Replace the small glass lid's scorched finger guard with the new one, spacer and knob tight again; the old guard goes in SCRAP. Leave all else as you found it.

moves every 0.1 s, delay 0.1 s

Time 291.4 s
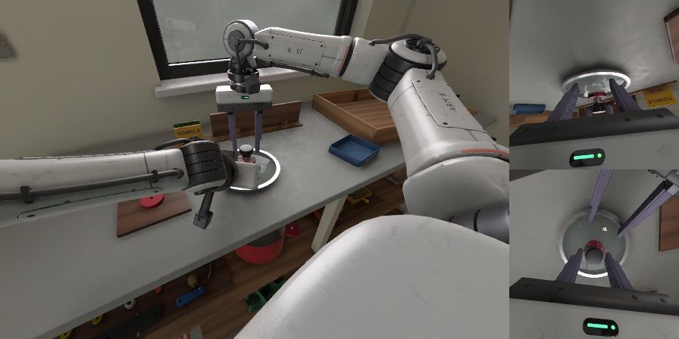C539 R494577369501600500401500511052e563519343 L490587352514569571402500520070e428519256

R500501501500555501500
R500501501500555500500
R500501501500556500500
R499501501500556500500e501495498
R500501501500555500500
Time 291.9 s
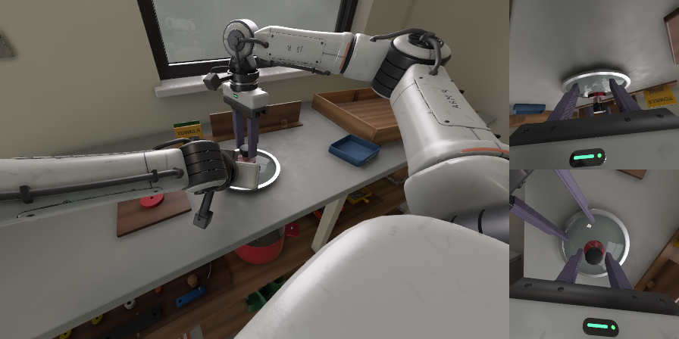C539 R494577369500600500450500587052e563518342 L491587352514569571402500520070e428519256

R500501501500555500500
R499501501500556501500
R499501501500556501500e499495499
R500501501499555500500
R500501501500555500500
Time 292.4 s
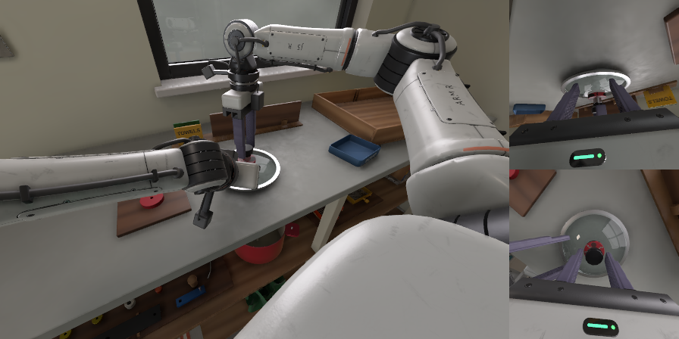C539 R493577369500600500558500581052e563515341 L491587352514569571402500520070e428519256

R500501501500556500500e500495498
R500501501500556500500
R500501502500556500500
R500501502500555500500
R500501501499555500500e499493498
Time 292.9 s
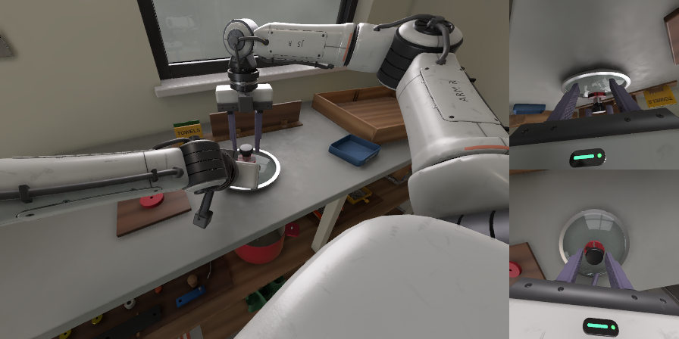C539 R494577369500600501600500490052e563513341 L491587352514569571402500520070e428518256

R500501501499556500500
R500501501500556500500
R500502501500555500500
R500501501500555500500e497493498
R500501501500555499500
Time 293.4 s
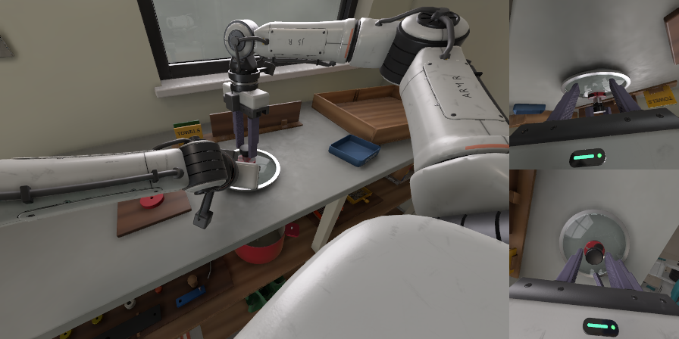C539 R494577369500600500542500409052e563510340 L491587352514569571402500520070e428519256

R499501501500551500500
R500501501500532500500
R500501501499512500500
R500501501
hold
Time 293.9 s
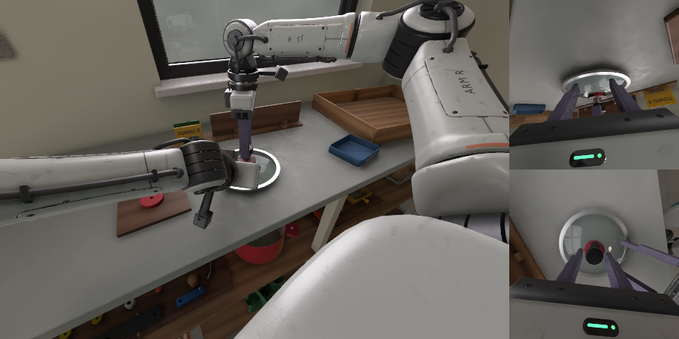C539 R494577369500600500493500400052e562509339 L491587352514569571402500520070e428519256

R500501501500499500460
R500501501500500500460
R500501501500500500460
R500501501500500500460
R500501501500496500500
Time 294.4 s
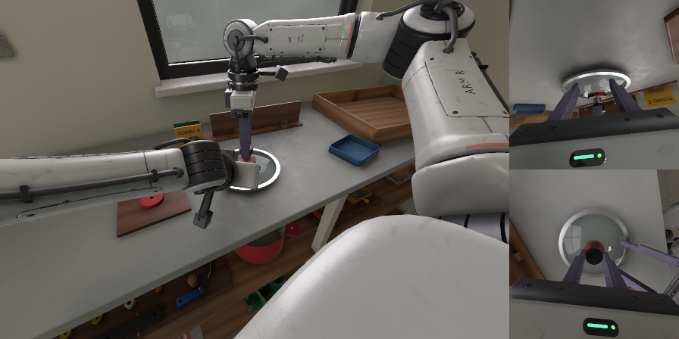C539 R494577369500600500494500400038e562509339 L491587352514569571402500520070e428519256

R500501501500477500500
R500501501500457500500
R500501501500447500500e500503501
R500501501500445500500
R500501501500444500500
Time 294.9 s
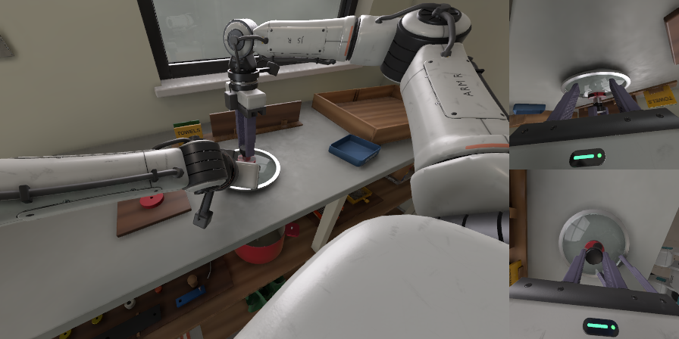C539 R494577369500600500563500422038e563511340 L491587352514569571402500520070e428519256

R500501501500444500500
R500501501500444500500
R500501501500445500500e500502501
R500501501500445500500
R500501501500444500500
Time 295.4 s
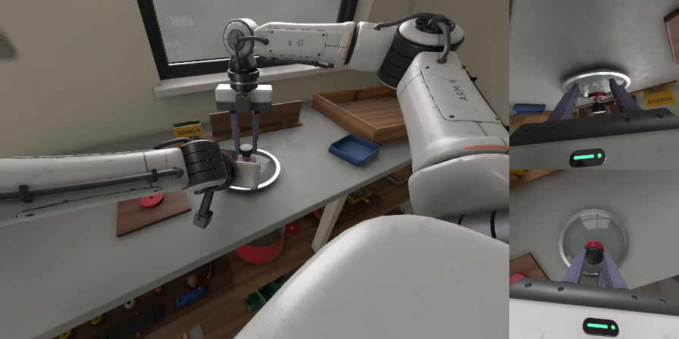C539 R494577369500600500600500505038e563513341 L491587352514569571402500520070e428519256

R499501501500444500500
R499501501500444500500e500503501
R499501501500444500500
R499501501500445500500
R499501501500445500500
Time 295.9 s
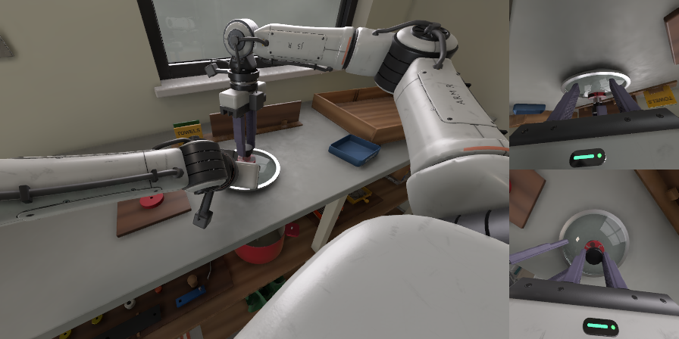C539 R494577369500600500537500593038e563516342 L490587352514569571402500520070e428519256

R499501501500444500500e499502501
R499501501500444500500
R499501501500444500500
R499501501500444500500
R499501501500444500500e500500500
